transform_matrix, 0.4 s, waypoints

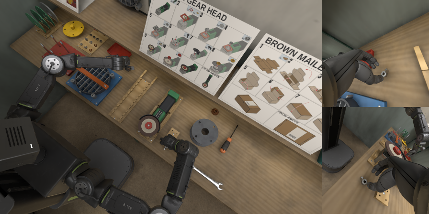R 402 -376 58, -1 1 -100, -1 100 1, 28, tips 13 19 104, 20 59 106, 5 60 105, -9 34 56, -18 33 50. L 676 118 48, 0 1 -100, -86 -51 0, 28, tips 13 -19 105, 20 -60 106, 5 -60 105, -8 -33 56, -18 -33 50. Base. Camera 273 -409 1013, 29 18 -94, 57 -82 2
right matrix: -1.000 -0.009 -0.005 0.402 -0.009 1.000 0.009 -0.376 0.005 0.009 -1.000 0.058; gripper: 0.028; thumb: 0.013 0.019 0.104; index: 0.020 0.059 0.106; middle: 0.005 0.060 0.105; ring: -0.009 0.034 0.056; little: -0.018 0.033 0.050
left matrix: 0.506 -0.862 -0.001 0.676 -0.862 -0.506 0.006 0.118 -0.006 -0.003 -1.000 0.048; gripper: 0.028; thumb: 0.013 -0.019 0.105; index: 0.020 -0.060 0.106; middle: 0.005 -0.060 0.105; ring: -0.008 -0.033 0.056; little: -0.018 -0.033 0.050
base: 0.000 0.000 0.000

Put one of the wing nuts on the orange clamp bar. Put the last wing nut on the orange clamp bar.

right matrix: -1.000 -0.018 -0.003 0.400 -0.018 1.000 -0.004 -0.378 0.003 -0.004 -1.000 0.011
left matrix: 0.506 -0.863 0.003 0.676 -0.863 -0.506 0.002 0.119 0.000 -0.004 -1.000 0.012; little: -0.017 -0.033 0.050
